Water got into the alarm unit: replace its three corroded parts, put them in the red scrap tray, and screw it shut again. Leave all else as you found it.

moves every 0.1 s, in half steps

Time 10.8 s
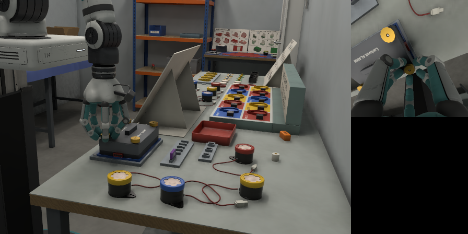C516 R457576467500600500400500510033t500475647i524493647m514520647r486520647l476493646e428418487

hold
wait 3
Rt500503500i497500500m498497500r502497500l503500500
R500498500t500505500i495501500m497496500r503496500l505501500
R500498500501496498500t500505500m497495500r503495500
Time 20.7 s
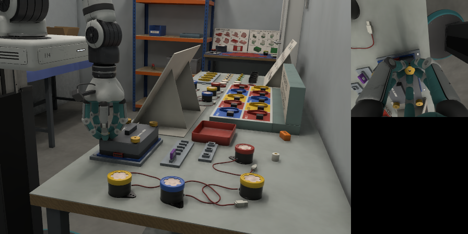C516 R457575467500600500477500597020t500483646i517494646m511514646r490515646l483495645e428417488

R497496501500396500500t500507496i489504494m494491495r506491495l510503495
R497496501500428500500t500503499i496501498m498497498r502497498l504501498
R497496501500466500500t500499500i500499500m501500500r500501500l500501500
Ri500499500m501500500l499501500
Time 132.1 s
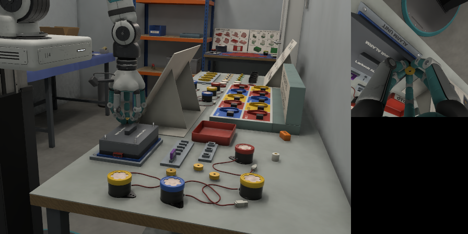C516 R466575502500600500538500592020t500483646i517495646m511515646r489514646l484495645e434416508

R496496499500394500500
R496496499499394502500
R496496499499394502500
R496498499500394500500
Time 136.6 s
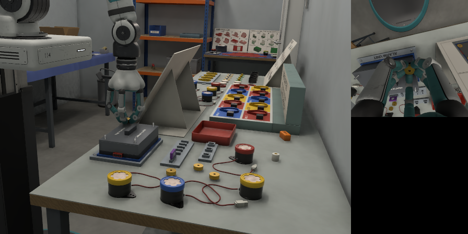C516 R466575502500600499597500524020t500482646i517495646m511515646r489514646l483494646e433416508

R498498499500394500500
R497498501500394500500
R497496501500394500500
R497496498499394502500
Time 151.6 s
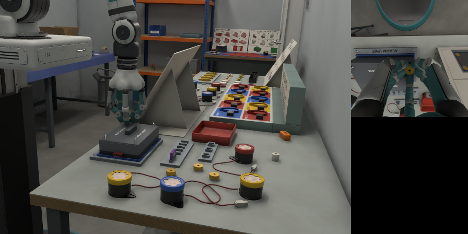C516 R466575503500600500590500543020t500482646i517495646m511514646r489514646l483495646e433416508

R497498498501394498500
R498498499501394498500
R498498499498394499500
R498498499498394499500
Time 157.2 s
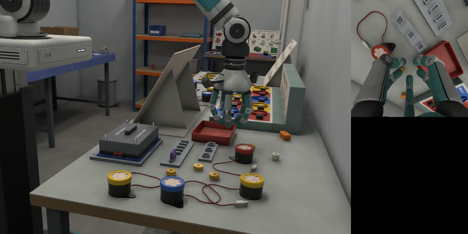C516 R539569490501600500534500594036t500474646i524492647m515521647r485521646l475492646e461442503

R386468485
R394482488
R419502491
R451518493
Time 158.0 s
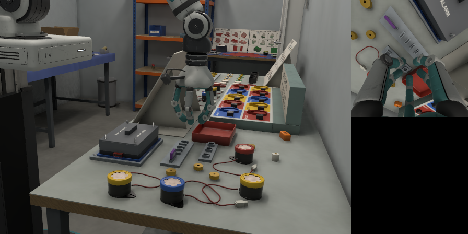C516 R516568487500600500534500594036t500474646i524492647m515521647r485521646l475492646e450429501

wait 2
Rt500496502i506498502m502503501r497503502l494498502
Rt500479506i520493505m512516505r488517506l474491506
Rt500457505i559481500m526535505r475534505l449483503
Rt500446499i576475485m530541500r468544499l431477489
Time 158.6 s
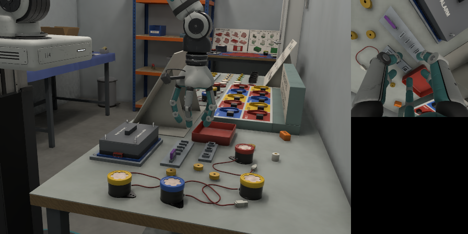C516 R516568487500600500534500594077t500452653i548484652m527537652r473537652l450484653e450429501

Rt500460495i563479478m526536495r474536495l444482483
Rt500476494m515521494r485521494l467489484
Ri514496490l485495490
Ri506498495l493498494
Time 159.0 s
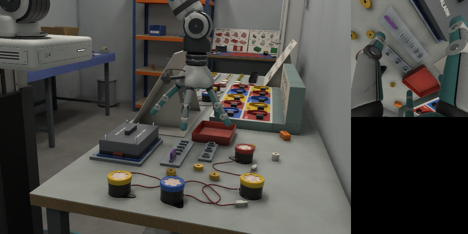C516 R516568487500600500534500594158t500410647i610464632m552571647r448572647l394466636e450429501

Rt500501499r499500499l493498493
R497498498t500506500m498498500r502497500
R494498498500502500500t500509500m496495500r504494500
R491498499500504500500t500510500m495492500r506493500
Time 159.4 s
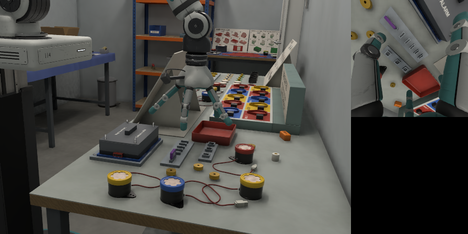C516 R515568487500600500535500594155t500415647i612463629m550570647r450569647l392465634e450429501

R489498498500504500500t500510500m494492500r506492500
R489498498501506498500t500508500m494492500r506492500
R488498497501506498500t500506500m494492500r506492500
R485498497500508500500t500505500m494492500r506491500
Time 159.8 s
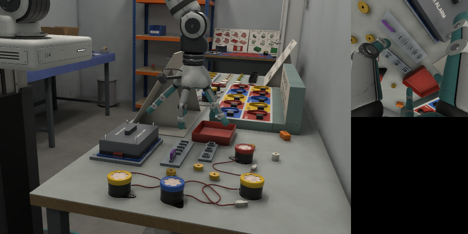C516 R513568487501600500539499592130t500426647i612463629m543559647r457559647l392465633e448428501

R485498497500508500500t500506500m494492500r506491500
R485496497500510500500t500506500m494492500r506491500
R482496498500512500500t500507500m494492500r506491500
R479498498500514500500t500508500m494491500r507491500
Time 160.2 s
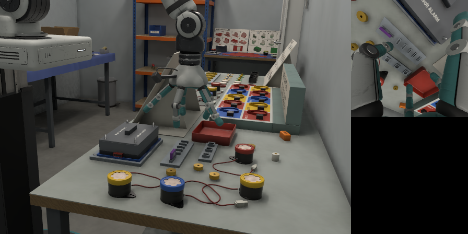C516 R510568486500600500545500589109t500434647i612463629m536549647r465548647l392465633e447427501

R478498497500516500500t500508500m494491500r507491500
R479498495500518500500t500508500m493491500r507491500
R478498497500518500500t500508500m493491500r507491500
R478496497500518500500t500508500m493491500r507491500
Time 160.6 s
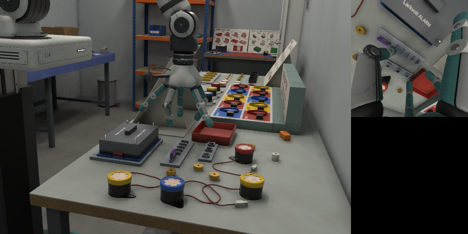C516 R506568486500600500556500583084t500444647i612463629m528539647r473538647l392465633e445425501

R478496497502520501500t500509499m493490499r507490499
R478498497502522501500t500510499m493490499r507490499
R476498496500522500500t500511500m493490500r507490500
R476496496500522500500t500511500m493490500r507491500
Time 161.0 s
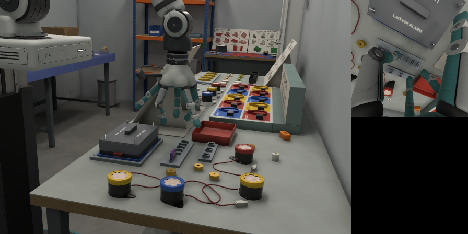C516 R502568486500600500568500573057t500457646i612463629m520527647r481526647l392465633e443423501

R478496497500524500500t500511500m493491500r507491500
R478498497500524500500t500511500m495493499r503495499
R479498495500522500500t500511501m497495500r503495500
R478498497500522500500t500511500m497496500r502496500
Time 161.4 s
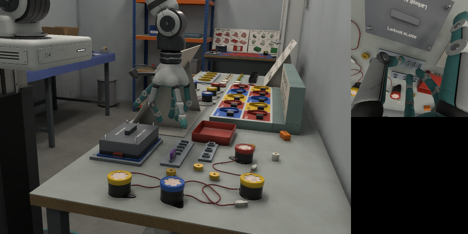C516 R498568485500600500580500560034t500471647i612463629m513518647r487518647l392465633e441422500

R479496498500522500500t500510500r502497500
R479496498500522500500t500503498i499501501m497496498r503497498l496499496
R478498497500524500500t500501500i501500500m499499500r501500500l495498496
R479498495500524500500t500501500
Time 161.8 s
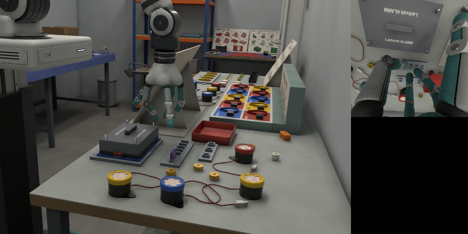C516 R494567485500600500589500546023t500478646i612464630m510515646r489515646l391465633e438420500

R479498495500522500500t500504499i499500501m499498499r501498499l497499497
R481498496500522500500t500501500i499500500m501500500r499500500l498499498
R478498497500522500500m500500499r500499500
R478498497500522500500t500502499i500500499m498498499r502498499l501501501
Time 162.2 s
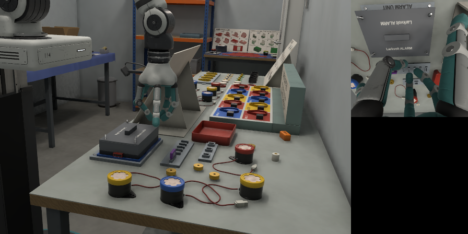C516 R489567484500600500595500530021t500480646i610464632m511514646r489515646l387463629e436419500

R478496497500524500500t500500501i503499497m500501501r500501501l500501500
R478496497500524500500t500501500m500499500r501499500
R478498497500522500500t500500501i504499496m501502501r499501501l499499499
R478500497500522500500i504499496r499501500
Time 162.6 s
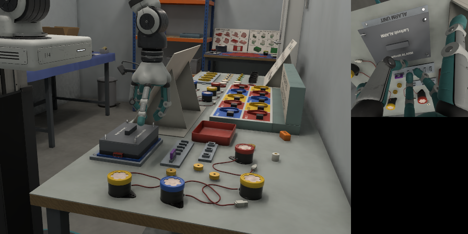C516 R485567484500600500599500513020t500481646i609464632m510514646r490514646l387464629e434417500

R476498496500522500500
R476498496500522500500
R475498497502522501500
R475500497502522501500
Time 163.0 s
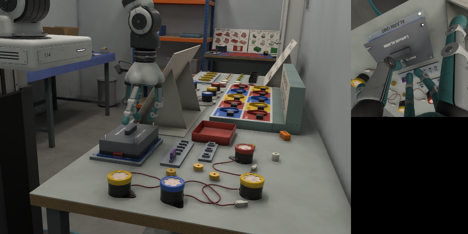C516 R480567483500600500600500497022t500481647i609464632m511515647r489515646l387463629e432416500

R475500497500520500500
R475500497500518500500
R476498496500516500500
R479500495500514500500
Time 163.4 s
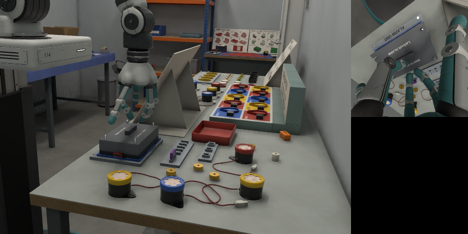C516 R476567482500600501599500483022t500481647i609464632m511515647r489515646l387463629e430415499

R481502496500512500500
R482504498500510500500
R484506499500508500500
R488516499500506500500
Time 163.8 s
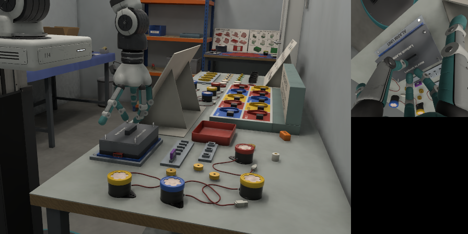C516 R472568482500600500597500475022t500481647i609464632m511515647r489515646l387463629e429415499

R496530499
R498534499
R498528499m500499500
R498516499t500504500m498497500r502497500
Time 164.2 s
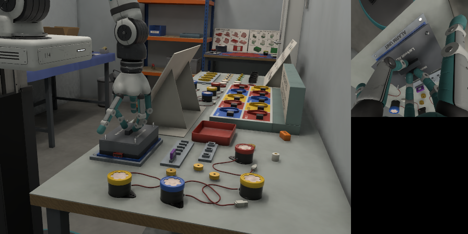C516 R472575482500600501597500474022t500481647i609464632m511515647r489515646l387463629e434418497

R497506501t500505500m497496500r503496500
Rt500505500m497496500
Rt500501500m497495500r503496500
Rt500502499i503499497m499498499r501498499
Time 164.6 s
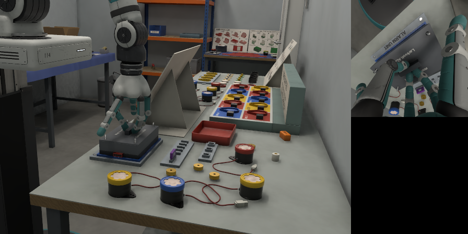C516 R472575482500600500597500474014t500485647i609464632m508512648r491512647l387463629e435419496

Rt500506496i502499498m497496496r503496497l502501502
Rt500510495i498501501m496494495r504494496l506502505
Rt500509495i495502504r504494496l506502505
Ri494502504m496493496l506502505
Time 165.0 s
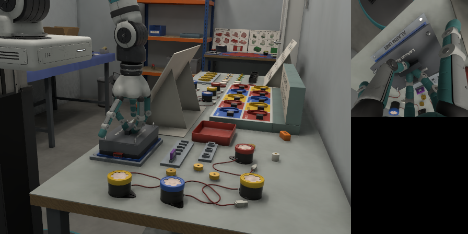C516 R472576482500600500597500474012t500486646i603467638m508512646r492512646l392465634e435419496

Ri497501503l506502505
Ri499500501l506502505
Rr503494496l506502504
Rm497493496l506502504
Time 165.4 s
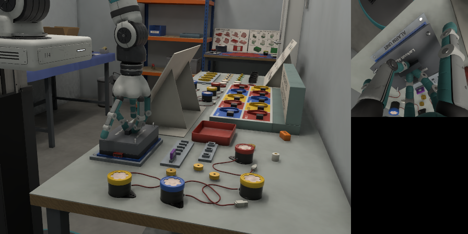C516 R472576482500600500597500474012t500486646i601467640m508512646r492512646l400467639e435419496

R498492499l506502504
R498484499l506502504
R497478498
R497474498
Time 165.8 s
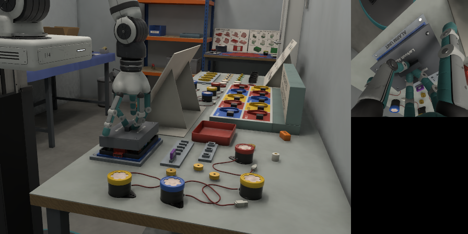C516 R472572482500600500597500474012t500486646i600467640m508512646r492512646l406469643e433418497

R498460499
R498442499
R493426488
R484420470
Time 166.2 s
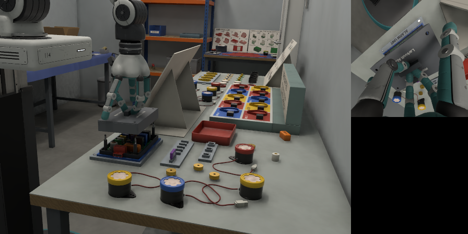C516 R471560480500600500597500474012t500486646i600467640m508512646r492512646l406469644e423412501

R474430443
R460452417
R452474400
R450488393
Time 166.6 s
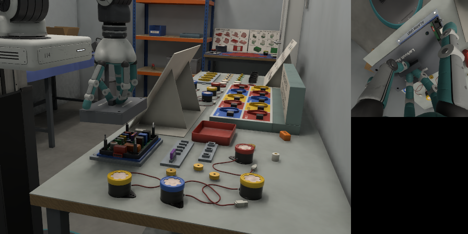C516 R463551463500600501597500474012t500486646i600467640m508512646r492512646l406470644e412408500

R451506391t500509495i499500501r502494497
R452524397
R458550408
R464574425497502501500
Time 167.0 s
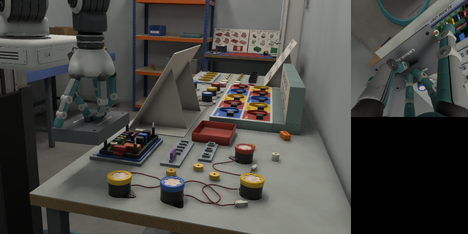C516 R454558442500600501597500474012t500486646i598468641m508512646r492512646l406470644e413412488

R475588449
R488588472
R494578491
R498564499
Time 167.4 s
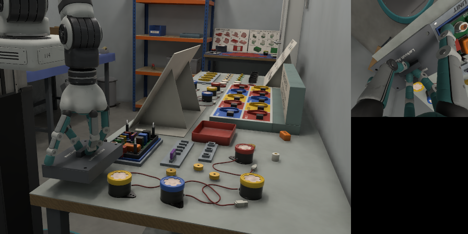C516 R451575437500600501596500473012t500486646i598468641m508512646r492512646l406470644e422421474

R499548502
R499534502m498493496r502494497
R497520501t500504498m499497499r501497499
R497510501t500499500i501500500m500501500r500501500
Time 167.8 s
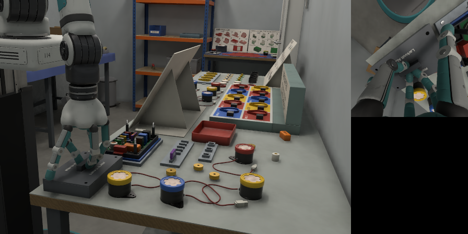C516 R451582436500600500596500473013t500486646i598468641m508512646r492512646l406470644e426426469

R499502502
Rt500499500m501501500r499501500
Rt500499500
Rt500498500i499500501m502501500r499501500
Rt500496500m502502500r498502500
Ri499500501
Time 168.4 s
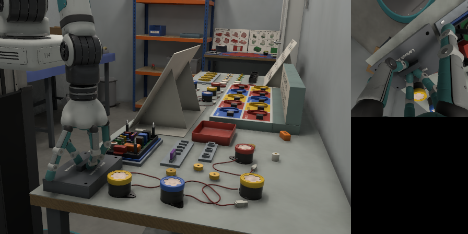C516 R451582437500600500596500473017t500483646i598468641m509514646r491514646l406470644e426426469

Rt500497500r499501500
Rt500498500
Ri501500499m501501500
R497494501
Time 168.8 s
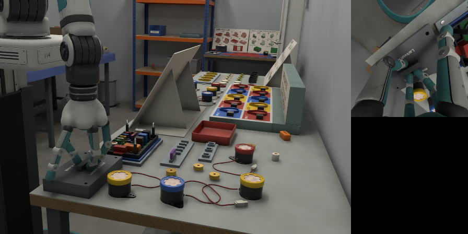C516 R451582437500600500596500473021t500480646i596469643m510515646r490515646l406470644e426426469

R497486501t500501500
R497474501i508497494l493498495
R499464502t500499500i514496490m501501500r499501500l489497493
R497448512500498500500i513496491r498502500l488496492
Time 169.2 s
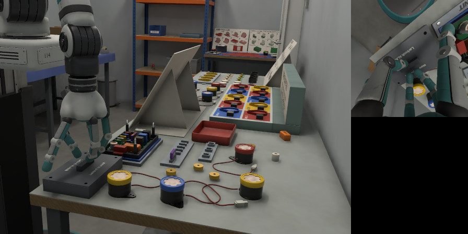C516 R451577437500600500596500473022t500480646i601467639m511516646r489515646l398467639e424423471

R492432529500494500500l489496492
R488440560500490500500i508497493
R484464591500488500500
R497486607502486501500i505498495l496499497
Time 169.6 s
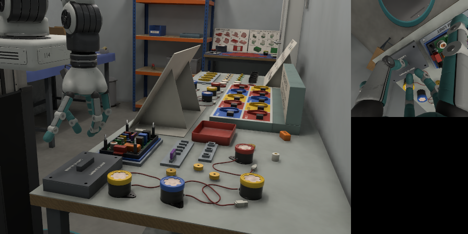C516 R449566451500600500598500481025t500479646i611464631m511516646r488517646l392465634e417414484

R521496607503484499500
R542502594501486498500l496499496
R552504577500490500500i503499497
R548508554501492498500
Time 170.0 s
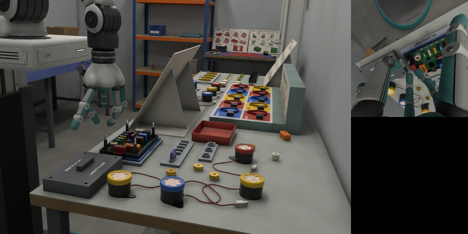C516 R458567470500600499599500490025t500479646i610464631m512516646r488517646l388464630e420412494

R533512533
R516512516503498499500
hold
hold
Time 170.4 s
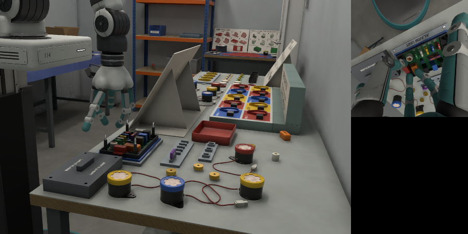C516 R461569473500600500600500491025t500479646i611463630m512516646r488517646l387463629e424414494

R498500499
R498512499
R501526498
R501538498
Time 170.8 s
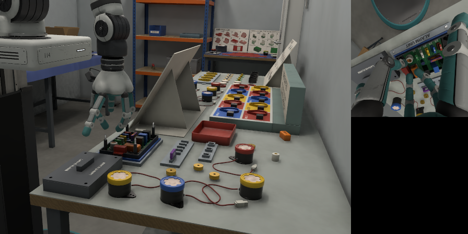C516 R461573473500600501600500491025t500479646i611463630m512516646r488517646l387463629e427415493

R500542500500502500500
R498542499
R498538499
R497528501
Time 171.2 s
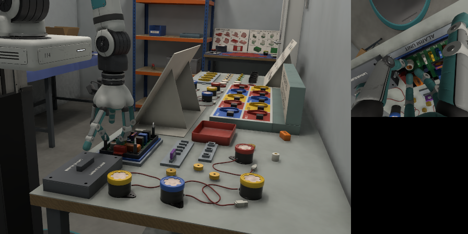C516 R461581473500600501600500490025t500479646i611463630m512516646r488517646l387463629e434421488

R497518501t500501500i501500499m500499500r500499500
R498508499t500504500m498497500r502497500
R498502499
Rt500504500m498496500r503497500
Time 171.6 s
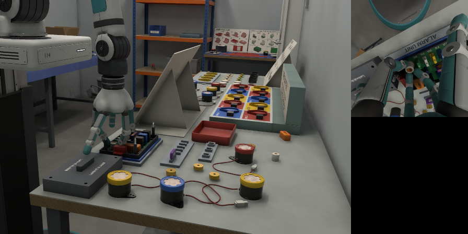C516 R461583473500600501600500490019t500483646i610464632m510514646r489514646l387463629e437423487

Rt500504500m497496500r503497500
Rt500499500m501500500r503497500
Rt500501499m499499499r500499499
Rt500505498i501500499m497496498r502498498l503501503
Rt500504498i499501501m497497498r501499498l505502505
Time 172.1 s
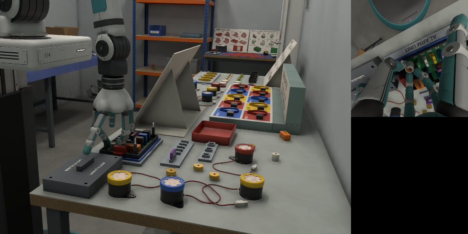C516 R461583473500600501600500490017t500483646i610464632m510513647r491513646l388464630e437423487

Ri498501502r501499499l506502505
Ri498500501l505502504
Rm499498499r501498499l504501503
R497490501l504501503
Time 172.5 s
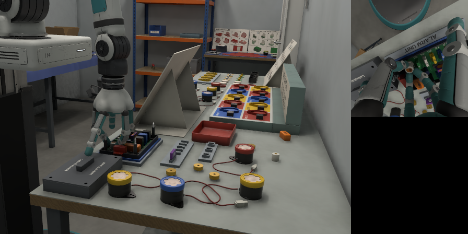C516 R461583473500600501600500490016t500484646i606465635m509513646r490513646l394466635e437423487

R497482501i496502503l504501503
R498468499
R498454499i495502504m498497498
R498440499l502501501
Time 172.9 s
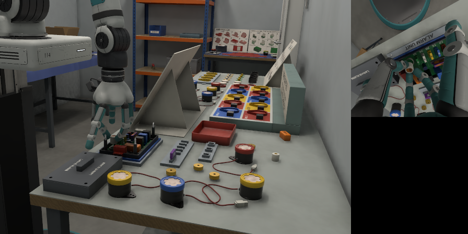C516 R461577473500600500600500490016t500484646i603467637m509513647r490513646l398467638e431419490

R504430501500502500500t500503499r502498499
R533432501500516500500i498500501
R569442501500532500500t500504499l501500501
R603464502500548500500t500504498i498501501l502500501
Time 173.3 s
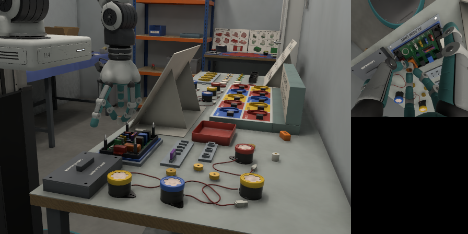C516 R469563473500600500598500479016t500484647i600467639m509513646r490513646l400468639e423413497

R621484503502560501500i498501501l502501502
R628500508502570501500l502501501
R627504517501576498500
R620504534499582497500
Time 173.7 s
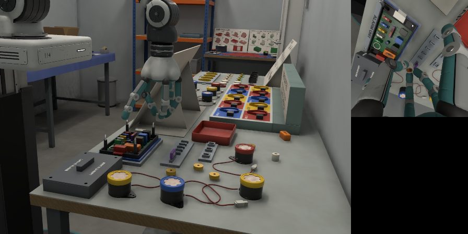C516 R495562475499600500576501435016t500484646i598468640m509513646r490513646l402468640e436419497

R614504549501584498500
R606504568501582498500
R598504579501580498500
R588504592501578498500
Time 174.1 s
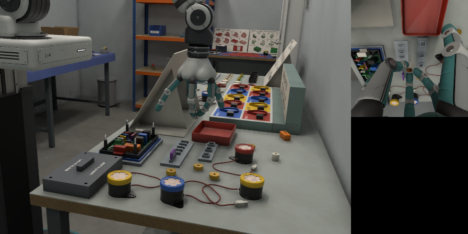C516 R519563489499600500526500403016t500484646i598468640m509513646r490513646l402468640e449428503

R579508598501572498500
R569518591501558498500
R557528576501546498500
R537534549501532498500
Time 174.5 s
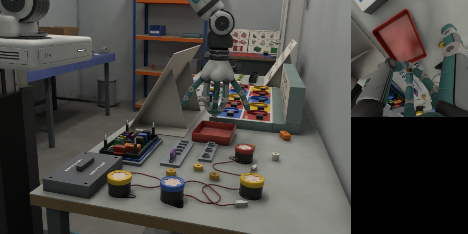C516 R534567508499600500481500402016t500484646i598468640m509513646r491513646l402468640e458437511

R517530524501518498500
R504518508
R500504500501502498500
hold
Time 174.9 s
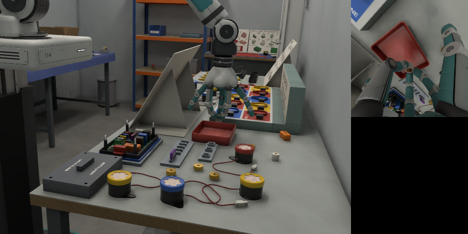C516 R537572511500600501473501404016t500484646i598468640m509513646r491513646l402468640e461441513

R497498498
R497502498
R498516499498500499500
R498532499
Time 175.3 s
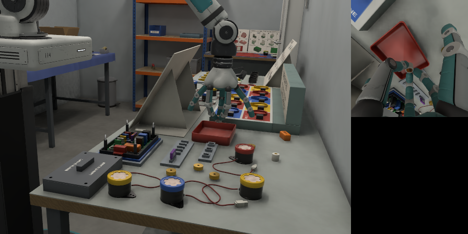C516 R537573511500600500473500404016t500484646i598468640m509513646r491513646l402468640e462441513

R498546499498498499500
R498550499
R498544499
R498532499500500500500t500503499m499497499
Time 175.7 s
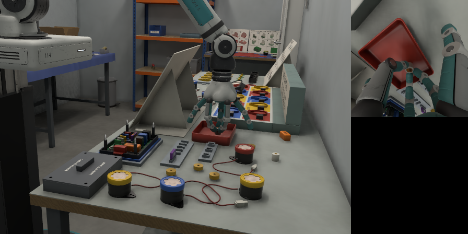C516 R537584511500600500474500404016t500484646i598468640m509513646r491513646l402468640e466447513

R498516499t500501500m500499500r500499500
R497506501t500499500m500501500r500501500
hold
Rm500501500r499501500
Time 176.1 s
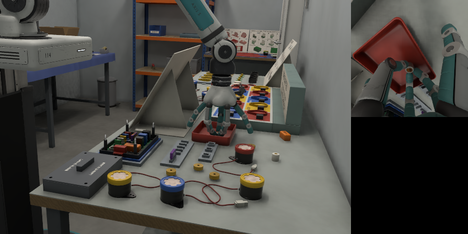C516 R537586511500600499474500404019t500483646i598468640m510514647r490514646l402468640e467449513

Rt500499500m501501500r499501500
Rt500497500m502502500r498503500
Rr498502500
R497498498t500497500i507498495m502502500r498502500l493498495
